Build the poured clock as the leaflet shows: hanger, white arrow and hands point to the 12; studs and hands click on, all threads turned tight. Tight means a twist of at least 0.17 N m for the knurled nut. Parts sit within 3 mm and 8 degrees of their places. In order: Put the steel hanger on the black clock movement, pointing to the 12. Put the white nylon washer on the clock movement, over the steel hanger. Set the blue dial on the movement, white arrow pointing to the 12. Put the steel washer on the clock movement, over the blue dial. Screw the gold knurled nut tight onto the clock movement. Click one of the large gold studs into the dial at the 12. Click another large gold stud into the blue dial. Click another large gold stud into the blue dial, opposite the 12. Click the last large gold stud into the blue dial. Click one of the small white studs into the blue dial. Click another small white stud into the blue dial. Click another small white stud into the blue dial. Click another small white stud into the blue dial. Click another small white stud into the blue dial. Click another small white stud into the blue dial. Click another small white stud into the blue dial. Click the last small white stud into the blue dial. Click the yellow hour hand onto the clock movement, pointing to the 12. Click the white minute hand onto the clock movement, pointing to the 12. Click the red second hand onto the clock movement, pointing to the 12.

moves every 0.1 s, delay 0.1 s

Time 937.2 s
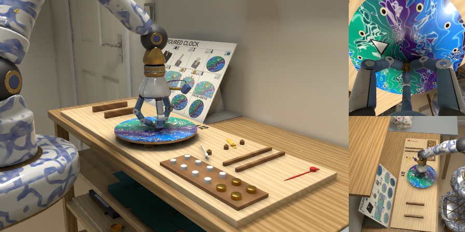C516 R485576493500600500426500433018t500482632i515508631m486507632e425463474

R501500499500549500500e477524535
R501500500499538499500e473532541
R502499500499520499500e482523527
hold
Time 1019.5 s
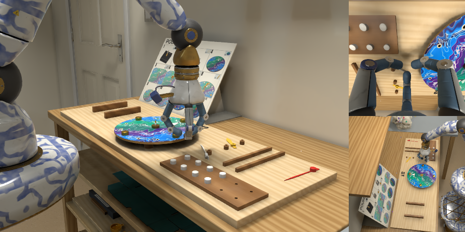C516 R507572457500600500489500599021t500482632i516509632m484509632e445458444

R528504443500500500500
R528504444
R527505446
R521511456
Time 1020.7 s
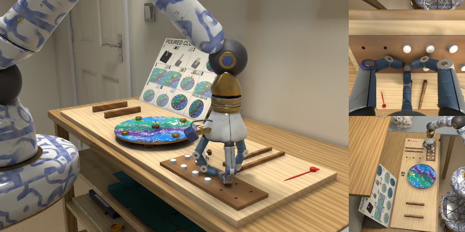C516 R524581421500600500489500599021t500481633i516509632m484509632e462468430

hold
Rt500505500i496498500m504498500
hold
Rt500505500i496498500m504498500
Rt500504500i496498500m504497500
Rt500504500i496497500m504497500
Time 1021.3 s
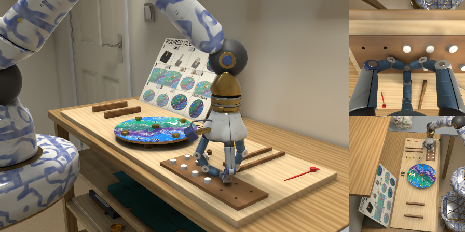C516 R524581421500600500489500599013t500486633i513508632m488508632e462468431

Rt500502498i497498498m503498498
Rt500508493i489493490m511494490
Rt500514489i482489483m518489483
Rt500515488i480489481m519489481
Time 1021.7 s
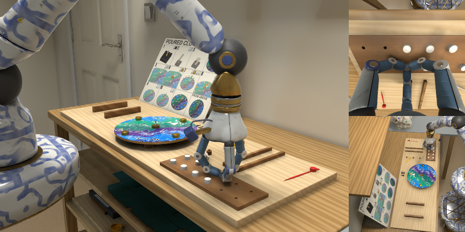C516 R524581421500600500489500599009t500488632i511506632m490506632e462468431

Ri480489482m519489482
hold
Rt500514489
R500499500
R500497500
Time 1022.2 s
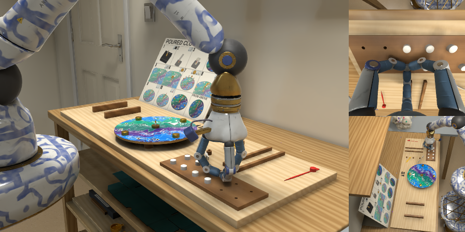C516 R524581421500600500489500599009t500488632i511506632m490506631e462468431

R500491500
R500484501
R496480509
R490479523
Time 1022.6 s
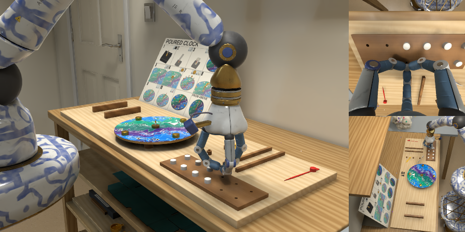C516 R524577421500600500489500599009t500488632i511506632m490506631e460466431

R483483539
R477490551
R474495557
R474496559
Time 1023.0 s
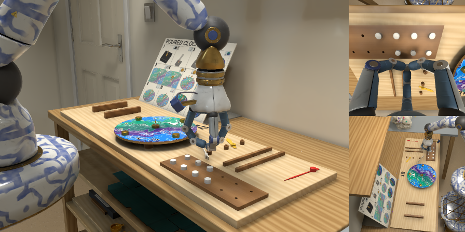C516 R517571439501600500489500599008t500488632i511506632m490506631e452461436

R474495559
R474496559
R474496559
R473497558
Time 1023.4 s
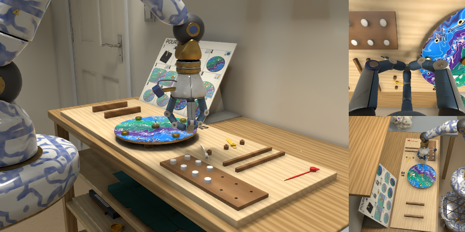C516 R506569464501600500489500599008t500488632i511506632m490506631e445458445

R473498559
R474499559
R474500559
R474500559500500500500
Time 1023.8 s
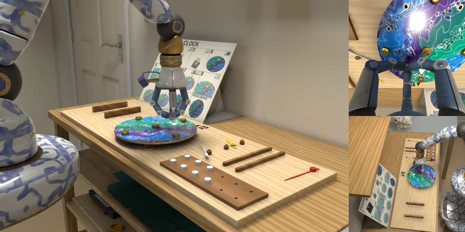C516 R495568490500600500489500599008t500488632i511506632m490506631e440458453

R475500556
R477501551e493509525
R482504540
R488508526
